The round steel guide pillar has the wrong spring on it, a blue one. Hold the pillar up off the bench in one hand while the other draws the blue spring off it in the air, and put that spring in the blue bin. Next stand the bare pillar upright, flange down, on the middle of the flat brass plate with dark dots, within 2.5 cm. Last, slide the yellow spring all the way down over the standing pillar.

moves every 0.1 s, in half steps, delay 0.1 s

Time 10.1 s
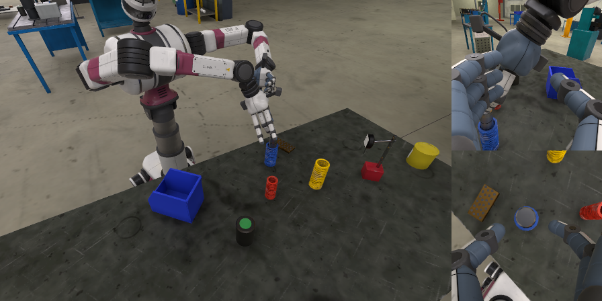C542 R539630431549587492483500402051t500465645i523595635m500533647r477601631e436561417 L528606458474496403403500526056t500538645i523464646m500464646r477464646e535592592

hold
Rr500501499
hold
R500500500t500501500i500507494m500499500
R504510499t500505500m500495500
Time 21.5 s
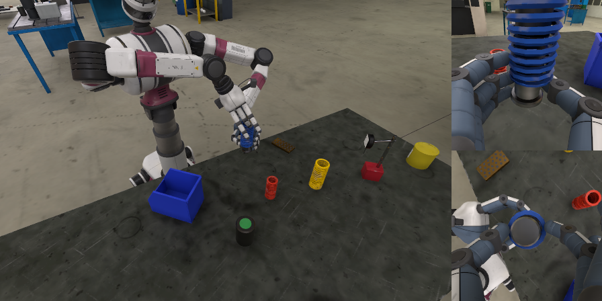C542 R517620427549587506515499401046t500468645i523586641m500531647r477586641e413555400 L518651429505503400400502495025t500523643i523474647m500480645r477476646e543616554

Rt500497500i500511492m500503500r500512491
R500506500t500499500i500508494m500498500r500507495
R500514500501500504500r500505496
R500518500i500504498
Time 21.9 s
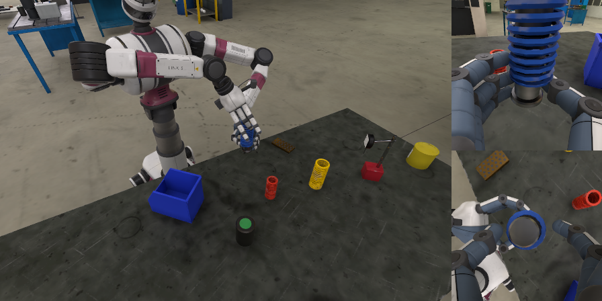C542 R517621427549587506515499401058t500462645i523598632m500538647r477601631e413556400 L518651429505503400400502495025t500523643i523474647m500480645r477476646e543616554

R500516500501500504500i500503498
R500508500i500503498
hold
hold
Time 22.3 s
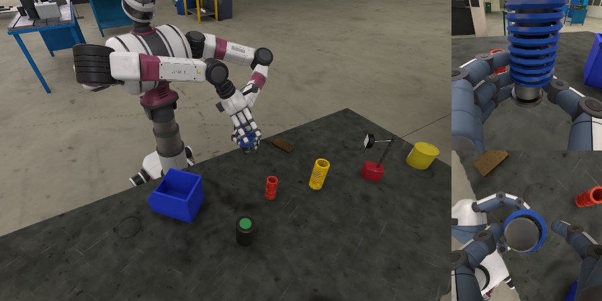C542 R517624427547588507515500401057t500462645i523602630m500537647r477602630e415557400 L518651429505503400400502495025t500523643i523474647m500480645r477476646e543616554

R496502501t500504500m500496500
R494506502t500505500m500495500
Rm500495500 Lt500473489r500518494
Rt500505500m500495500
Rt500505500m500495500
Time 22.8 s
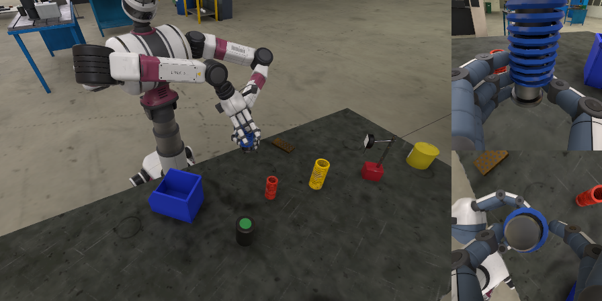C542 R516625427547588507515500401051t500465645i523603629m500533647r477602630e415557400 L518651429505503400400502495025t500523643i523474647m500480645r477476646e543616554

Rt500500499m500499500
Rt500511497i500498501m500482495r500499501
R498498501t500523493i500496504m500465487r500496503
R498488501t500533488i500494505m500454477r500493506
R498476501i500494505m500456478r500493506
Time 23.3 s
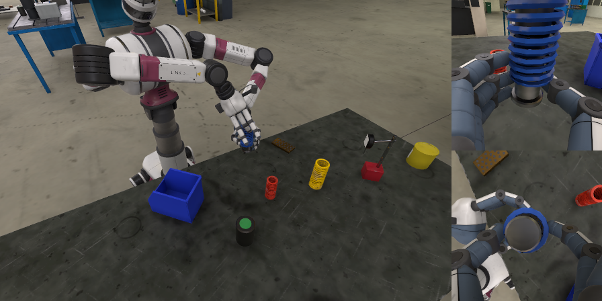C542 R516625427547588507515500401044t500468644i523600631m500529646r477601631e415557400 L518651429505503400400502495026t500524644i523474647m500480645r477476646e543616554

R499466503t500533487i500494505m500455477r500494505
R499456503i500494505r500493505
R496436501i500493505e491484503
R494422500
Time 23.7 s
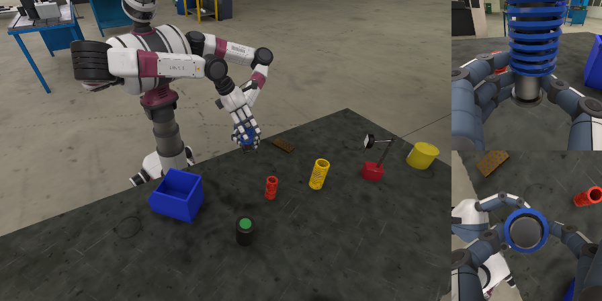C542 R516620427547588507515500401042t500469645i523594636m500529646r477593637e414555401 L518650429505502400400502495025t500524644i523475646m500481645r477476646e543615554

R494418500t500532488r500496502 Li500512497m500512496r500519494
R498412501i500497502r500496503
R499408503i500497502r500495503e499474515
R493412498501498502500
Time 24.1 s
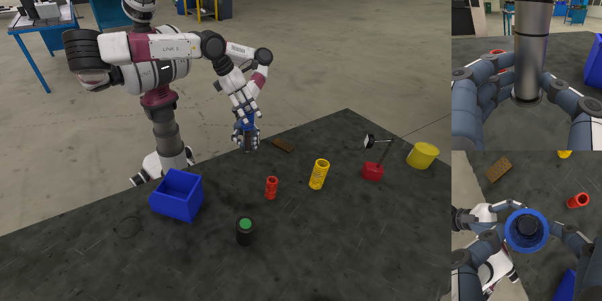C542 R516602426547588507515500401042t500469644i523589640m500529646r477588640e411549403 L518651429505503400400502495025t500523644i523480646m500480646r477476646e543616554

R470436485500488500500r500499500
R446466472500478500500r500499500
R425500460500472500500r500498501e436526450
R414524453500468500500r500496502
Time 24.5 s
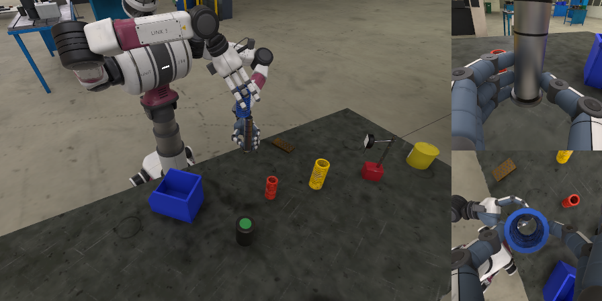C542 R510589424546588511524500403042t500469644i523586642m500529646r477585642e406547401 L518651430505503400400502495025t500523644i523479646m500480646r477476646e543616554

R409534451500464500500
R407536452501462502500
R407536452501464502500e427556460
R409536451500464500500r500498501
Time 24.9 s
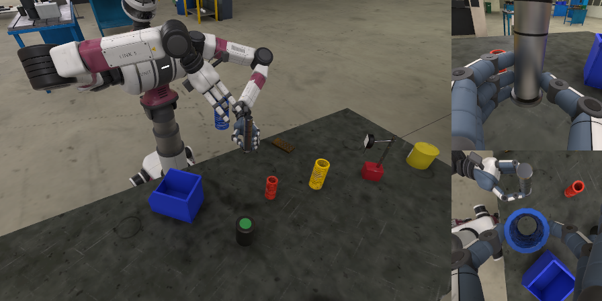C542 R491596413542588522548500412042t500469644i523586642m500529646r477581644e389555390 L518651429505503400400502495025t500523644i523479646m500480646r477476646e543615554

R411538450500464500500 L500496500
R412536452501464502500
R410536453501464502500
R410534453499464503500e444544490
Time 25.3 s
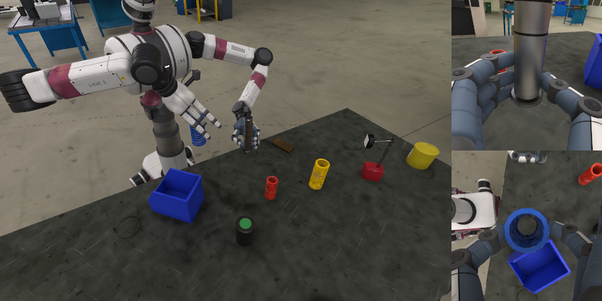C542 R472604402534588533569500428042t500469644i523586642m500529646r477580645e373566384 L518651429505503400400502495025t500523644i523479646m500480646r477476646e543615554

R410536453499464503500e451540493
R412538452501464502500
R419540456500466500500
R430544463498472501500 Lt500475489i500513495r500520493
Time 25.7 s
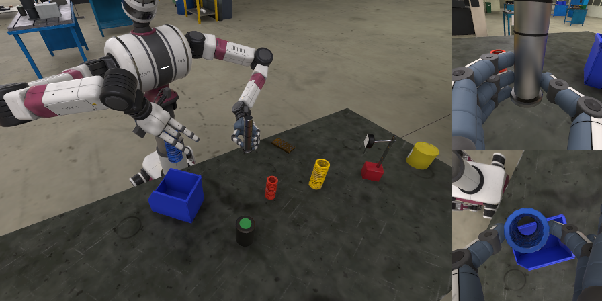C542 R452612392524588541586500449042t500469644i523586642m500529646r477580645e361574382 L518651429505503400400502495025t500523644i523479646m500480646r477476646e543616554

R456544477499482503500
R482536489
R495520498
hold
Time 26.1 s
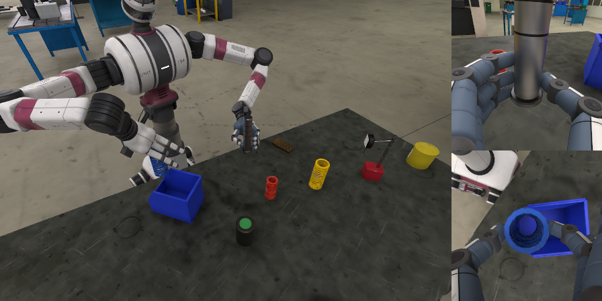C542 R442622386518588544593500462042t500469644i523586642m500529646r477580645e355579383 L518651429505503400400502495025t500523644i523480646m500480646r477476646e543616554

R499498503500500500500
hold
R501500502
R500510500
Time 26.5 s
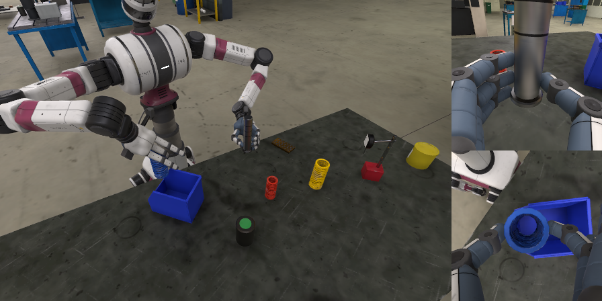C542 R442623386518588544593500462042t500469644i523586642m500529646r477580645e355579383 L518651429505503400400502495025t500523644i523480646m500480646r477476646e543616554

R502524499
R502544499e499526496
R500564500500498500500e501532496 Le498506505
R500580500
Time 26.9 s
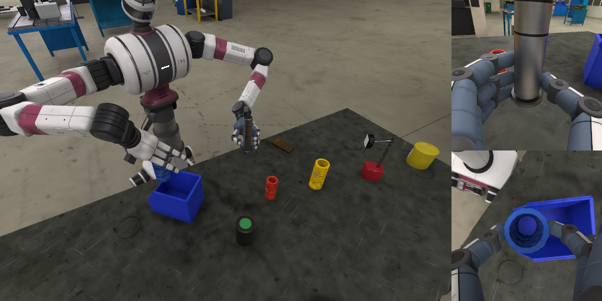C542 R443628386518588544593500462042t500469644i523586642m500529646r477580645e356582382 L518650429505503400400502495025t500523644i523480646m500480646r477476646e543615554

R498586501
R499578503
R498570501
R498552501
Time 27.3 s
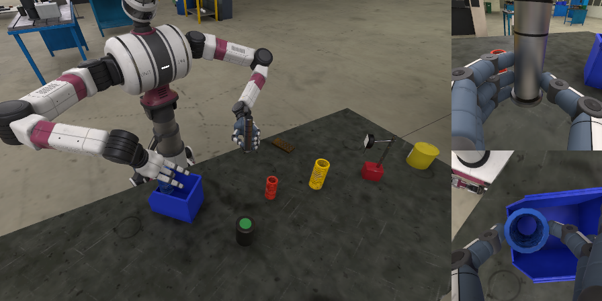C542 R443647386517588544593500463042t500469644i523586642m500529646r477580645e356588381 L518651429505503400400502495025t500523644i523480646m500480646r477476646e543616555

R498534501
R498520501
R498514501
hold
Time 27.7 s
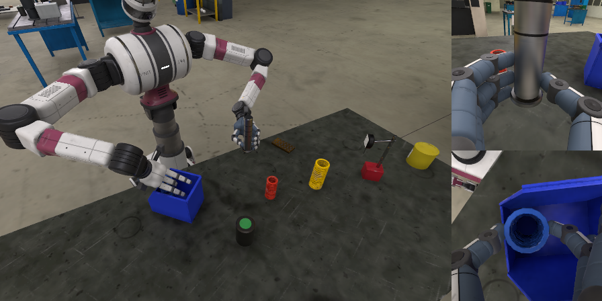C542 R443656386517588544593500463042t500469644i523586642m500529646r477580645e357590381 L518651429505503400400502495025t500523644i523480646m500480646r477476646e543616555

R500500500
hold
hold
R499506503t500524492m500464485
R499508503t500509498m500487497
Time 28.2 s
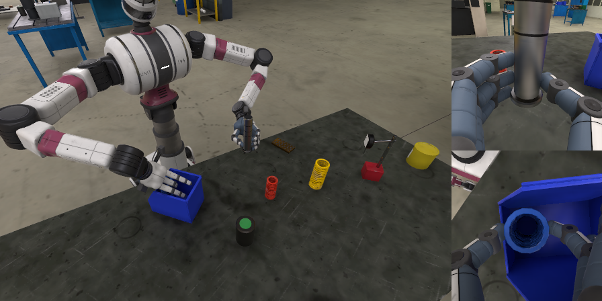C542 R443657386517588544593500463042t500469644i523586642m500529646r477580645e357591381 L518651429505503400400502495025t500523644i523480646m500480646r477476646e543616555

Rt500499500m500501500
Rt500498500m500502500
Rt500497500m500503500
R501500502t500497500m500503500 L501496502
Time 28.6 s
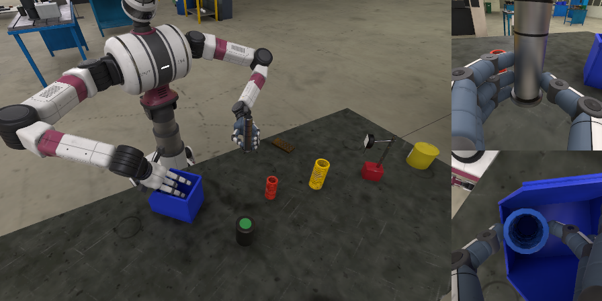C542 R442658386517588544593500463047t500467645i523586642m500531646r477580645e357591381 L518651429505503400400502495025t500523644i523480646m500480646r477476646e543617555

R501486502e498502501 L506498506t500475490m500512495r500520492
R501470502t500498500e496496501 L515502512
R498448501t500499500e494484502 L528508520
R498426501i500506496m500501500r500509495e494472502 L539510529
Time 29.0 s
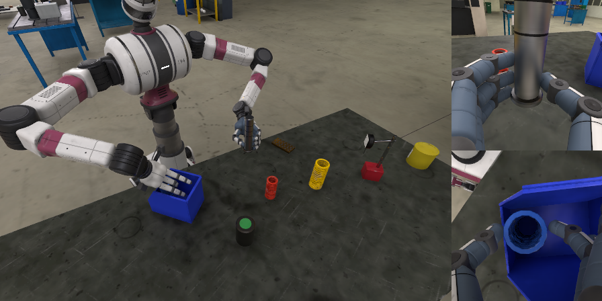C542 R443655386517588544593500463052t500464644i523586642m500533646r477580645e357591381 L519651431505503400400502495025t500523644i523480646m500480645r477476646e543616556

R496414501i500509494r500514492e492472503 L553516539
R494406502r500514492e495468504 L562518546
R485408501i500507494r500512491e485472505 L571522552
R473412503i500505496r500508493 L576526554
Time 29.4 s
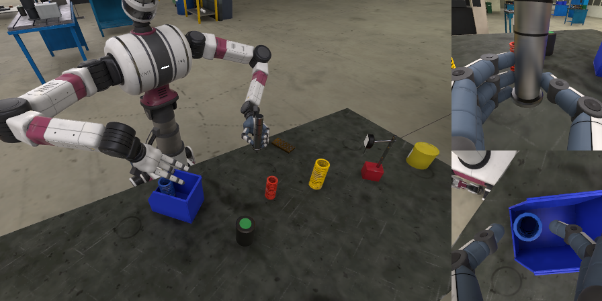C542 R442637386518588543593500463052t500464644i523593637m500534646r477591638e355584382 L530655438505503400400502495025t500523644i523480646m500480645r477476646e542616565

R463420502i500504496r500504496 L578524554
R458434502i500505496 L574530555
R466450501 L573522551
R477468501r500505496 L567522547
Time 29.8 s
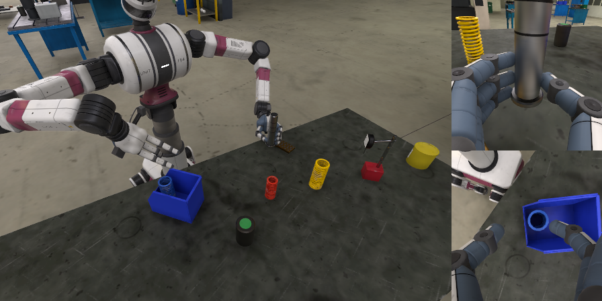C542 R435620386518588543593500463053t500464644i523596635m500534646r477595636e349579384 L547662450505502400400502495025t500523644i523480645m500480645r477476646e541612572

R488484502i500504496 L556516540
Ri500504496 L545514531
Rr500504497 L531508523
Rr500504496 L520502514
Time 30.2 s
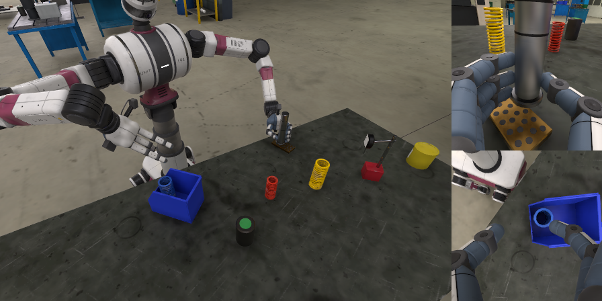C542 R432615387517588544593500463053t500464644i523599633m500534646r477598634e347578385 L559667460505503400400502495025t500523644i523480645m500480645r477477646e541610573

Rr500504496 L511498507
L503496501
hold
hold
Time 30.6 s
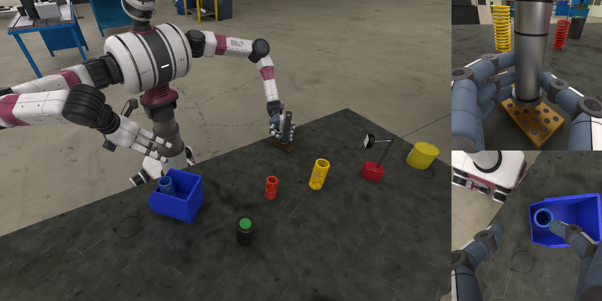C542 R432615387517588544593500463053t500464644i523598633m500534646r477601630e347578385 L563668461505503400400502495025t500523644i523480645m500480645r477476646e541610573

hold
hold
L499494498
hold
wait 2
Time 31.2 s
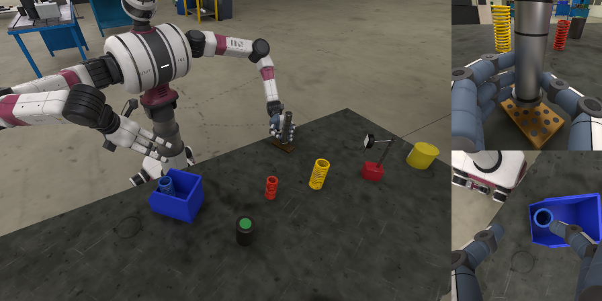C542 R432615387517588544593500463053t500464644i523598633m500534646r477602629e347578385 L563667461505503400400502495025t500523644i523480645m500480645r477476646e541610573

L498498501499500498500
L498504501
L498508501
L498508501
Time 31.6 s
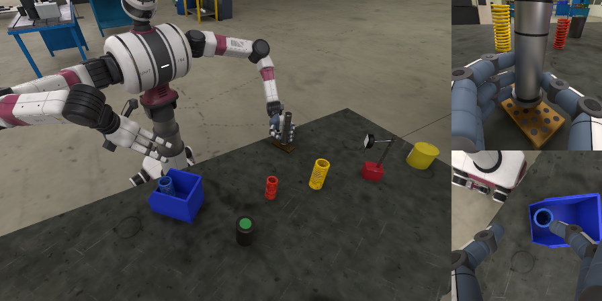C542 R432615387517588544593500463053t500464644i523598633m500534646r477602629e347578385 L562669461505502400400503495025t500523644i523480645m500480645r477476646e541611573

L499506503
L498506501
L500508500
L500508500
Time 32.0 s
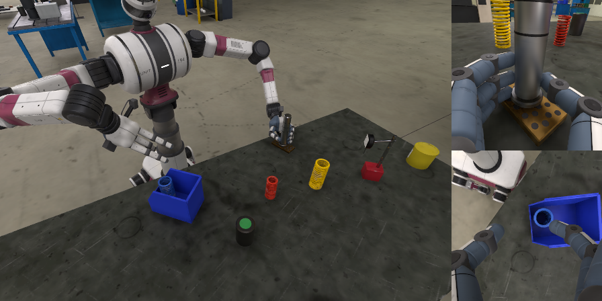C542 R432615387517588544593500463053t500464644i523598633m500534646r477602629e347578385 L562671461505503400400503495025t500523644i523480645m500480645r477476646e541612571

L500506500
L498510501
L498514501
L500498500500500500500
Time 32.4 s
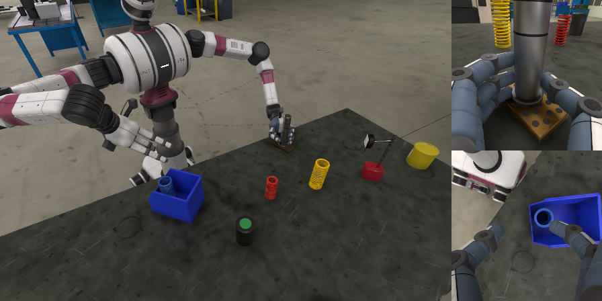C542 R432615387517588544593500463053t500464644i523598633m500534646r477602629e347578385 L562672461505501400400503495025t500523644i523480645m500480645r477477646e541613570

hold
hold
hold
hold
hold
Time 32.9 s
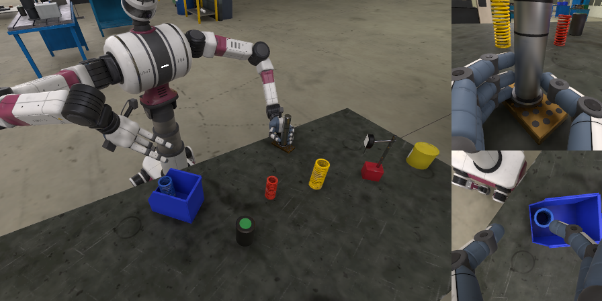C542 R432615387517588544593500463053t500464644i523598633m500534646r477602629e347578385 L562672461505501400400503495025t500523644i523480645m500480645r477477646e541613570

L500502500t500476491i500513495m500511496r500516497
Lt500484495i500504499m500506499r500507498
Lt500499504i500485506m500489505r500486505
Lt500527507i500445500m500465506r500454502
Lt500546502i500431491m500459503r500429488
Lt500547499i500435480m500457497r500435479
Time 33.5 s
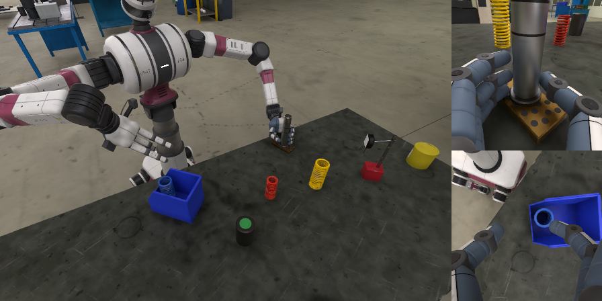C542 R432615387517588544593500463053t500464644i523598633m500534646r477602629e347578385 L562672461505501400400503495030t500523646i523473649m500476648r477472649e541613570

Lt500533495m500473495
Li500483488r500484488
Lt500510496i500493494m500494498r500491493
Lt500504498m500499499r500494495
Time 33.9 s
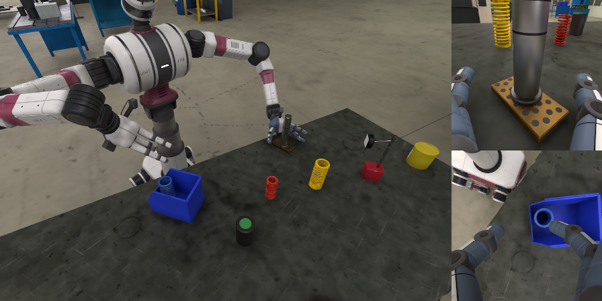C542 R432615387517588544593500463053t500464644i523598633m500534646r477602629e347578385 L562672461505501400400503495124t500570647i523401632m500428648r477403634e541613570

L498492511502500499500t500494498m500509499
L498482526t500490499m500511499
L499462540t500489499m500511499
L498438549t500491499m500511499
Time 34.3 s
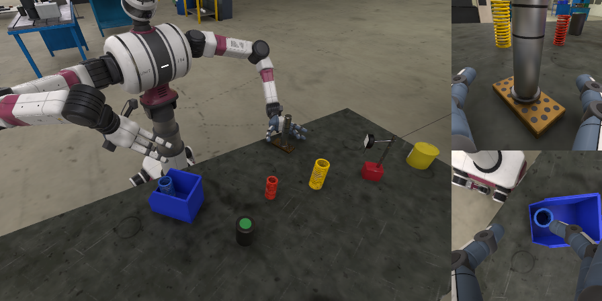C542 R432615387517588544593500463053t500464644i523598633m500534646r477602629e347578385 L562670464505502400400504495115t500568646i523399631m500435647r477397629e540611573

L498416539t500493500m500512500
L499400515t500494500m500513500
L499392498t500494500m500513501
L501392491503500501500t500493499m500513500
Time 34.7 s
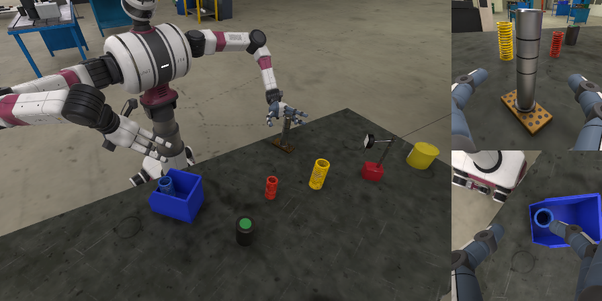C542 R432615387517588544593500463053t500464644i523598633m500534646r477602629e347578385 L562653471505503400400504495093t500559645i523399630m500448646r477397629e537601587

L506400475508494504500t500492500m500505500
L513414451515488506500t500492500m500505500
L514446449515488507500t500491500m500504500
L509480465512492504500t500491500
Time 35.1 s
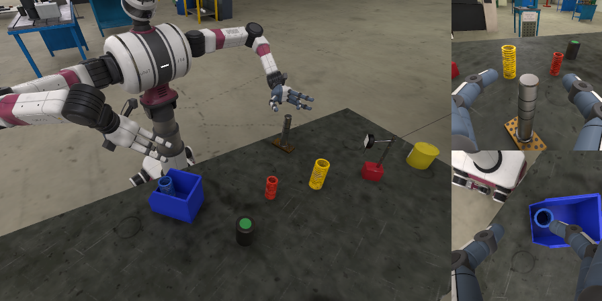C542 R432615387517588544593500463053t500464644i523598633m500534646r477602629e347578385 L563632465510509401401501490075t500551645i523399630m500458647r477397629e534595592

L507498478508494504500t500494500m500501500
L504500482507496502500t500493500i500501500m500515498r500501501
L506500481507494502500t500499500i500499499m500501500r500500499
L508500480507494502500t500495499m500506499r500501500
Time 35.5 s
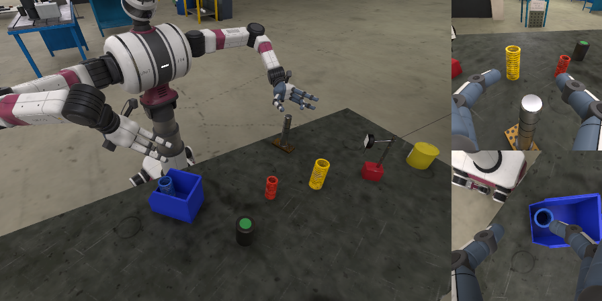C542 R432615387517588544593500463053t500464644i523598633m500534646r477602629e347578385 L565629459514517402401499485063t500543645i523399631m500463646r477397629e536595589

L504502480505496502500t500498500m500494501r500499499
Re501500502 L501500478505496502500t500498500i500496496r500496496e514476474
Re498500501 L504502475508492504500r500496496e519448464
L511506464514490504500
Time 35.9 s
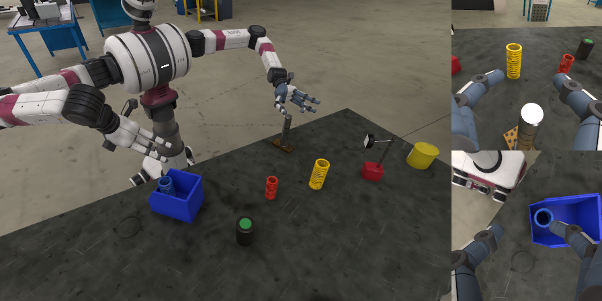C542 R432615387517588544593500463053t500464644i523598633m500534646r477602629e347578385 L566630455516521403401498483058t500540645i523400631m500465647r477400632e538596585

L517512458518488504500r500496497
L517510458517486507500m500499500
L517512452520486508500r500496497e509400396
L520516434524484509500r500499499e494378354
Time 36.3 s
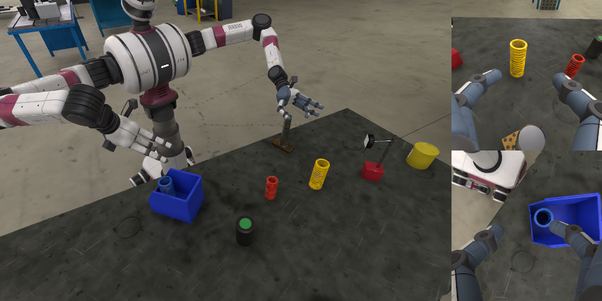C542 R432615387517588544593500463053t500464644i523598633m500534646r477602629e347578385 L568631446522531408403496475060t500540645i523400632m500463647r477398630e543579571

L523518418529480509500e472372319
L524518411531476510500e446388305
L524516411531476510500r500499499e425416306
L523518412531478510500e413452314
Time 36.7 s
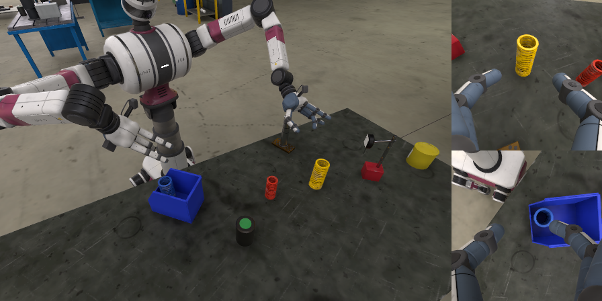C542 R432615386517588544593500463053t500464644i523598633m500534646r477602629e347578385 L574635430531550419408495462060t500540645i523400632m500462647r477399630e538555536

L520520411532478512500
L518520411529478511500
L513520421525482511500
L508518444520486508500
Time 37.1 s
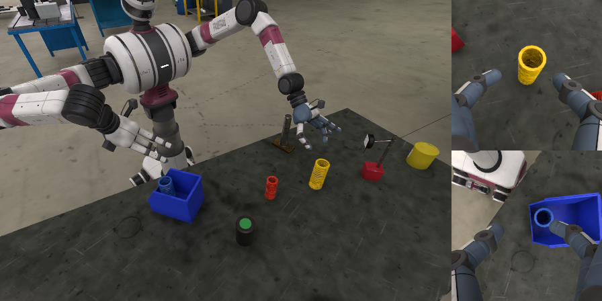C542 R432616386517588544593500463053t500464644i523598633m500534646r477602629e347578385 L580639412537569438415498447060t500540645i523400632m500462647r477399630e522552502

L503514467514490504500e484538459
L501508485e495520485
hold
hold
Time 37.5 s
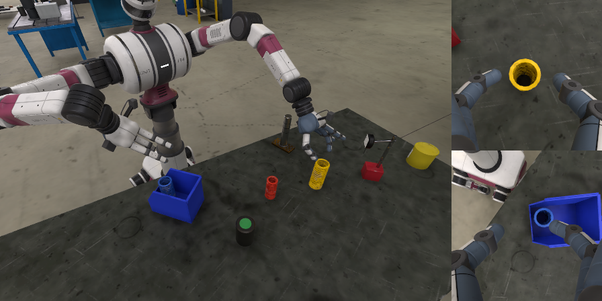C542 R432615387517588544593500463053t500464644i523598633m500534646r477602629e347578385 L581641404539576448419501441060t500540645i523400632m500462647r477399630e518560492

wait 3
L501502502
hold
hold
L500502500
hold
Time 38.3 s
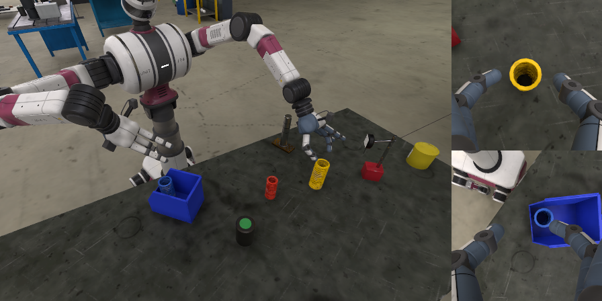C542 R432615387517588544593500463053t500464644i523598633m500534646r477602629e347578385 L581641404539576448419501441060t500540645i523400632m500462647r477399630e518560492

Lt500498500i500497497m500503500
L504510494t500496499i500498498m500507499r500499499
L509526490t500498500i500497497m500502500
L509538490t500494500i500497498m500508499e516540499
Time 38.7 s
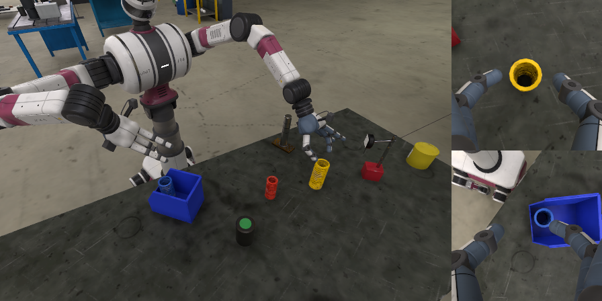C542 R432615387517588544593500463053t500464644i523598633m500534646r477602629e347578385 L581642404539576448419501441059t500540645i523400632m500463647r477399631e518561491

L506544492498500501500t500499500i500496496m500499500r500498498
L505542496
L502536499t500501500i500498498r500497497e513530502
L500524500m500498500e506518500
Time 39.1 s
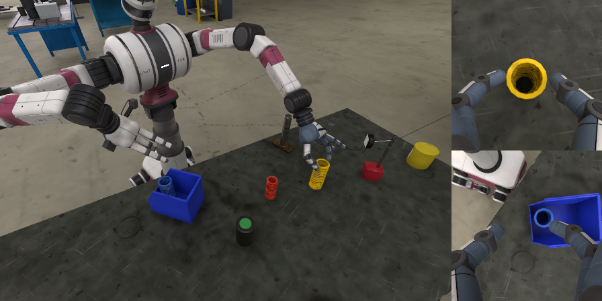C542 R432615387517588544593500463053t500464644i523598633m500534646r477602629e347578385 L583651402539576448419500441051t500536645i523398630m500467646r477400631e521570491

Le504508501
hold
hold
L500502500t500498500m500502500r500498498
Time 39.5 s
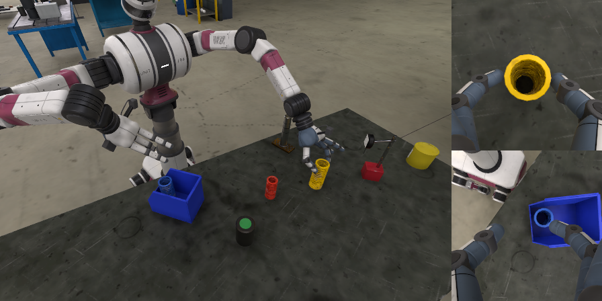C542 R432615387517588544593500463053t500464644i523598633m500534646r477602629e347578385 L583654402539576448419500441053t500537645i523397629m500466646r477400631e522572491

L500506500t500495500m500505500
hold
Lt500495500m500505500
Lt500499500m500500501
